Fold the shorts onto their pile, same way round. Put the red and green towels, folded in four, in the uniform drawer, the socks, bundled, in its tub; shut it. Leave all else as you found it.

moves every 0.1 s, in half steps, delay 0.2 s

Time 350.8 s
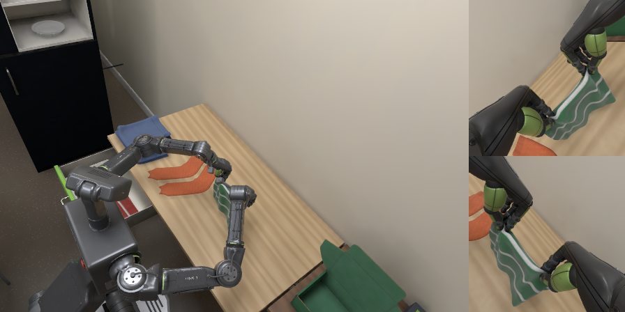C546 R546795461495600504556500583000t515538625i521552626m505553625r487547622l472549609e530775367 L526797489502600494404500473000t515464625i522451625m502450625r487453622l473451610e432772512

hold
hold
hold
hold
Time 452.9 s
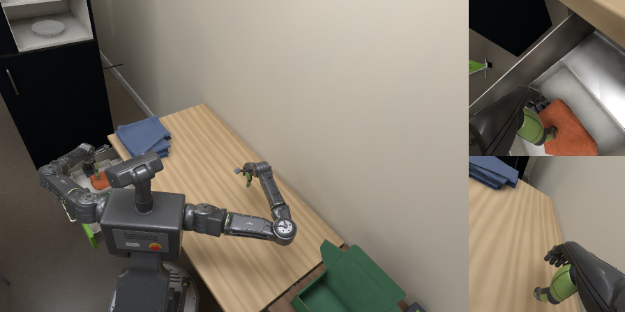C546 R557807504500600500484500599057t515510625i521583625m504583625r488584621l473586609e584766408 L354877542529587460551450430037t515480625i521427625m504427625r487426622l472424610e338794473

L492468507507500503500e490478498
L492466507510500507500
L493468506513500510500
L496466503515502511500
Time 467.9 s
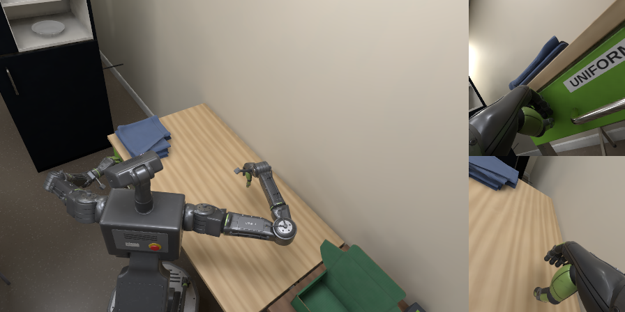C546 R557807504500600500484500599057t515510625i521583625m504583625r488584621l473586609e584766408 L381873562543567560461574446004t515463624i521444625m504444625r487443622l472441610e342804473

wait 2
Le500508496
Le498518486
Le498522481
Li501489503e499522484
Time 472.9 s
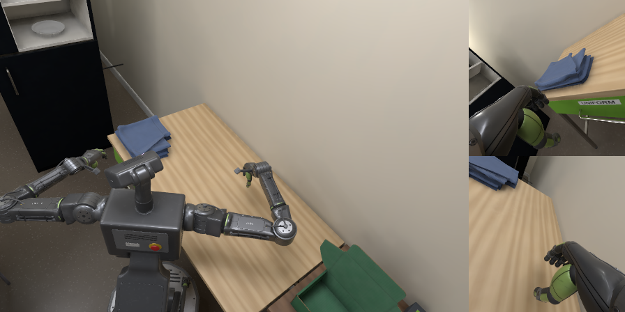C546 R557807503500600500484500599057t515510625i521583625m504583625r488584621l473586609e584766408 L371829526510594533474534410062t515492625i521414626m504415626r487414622l473412609e319788425

done
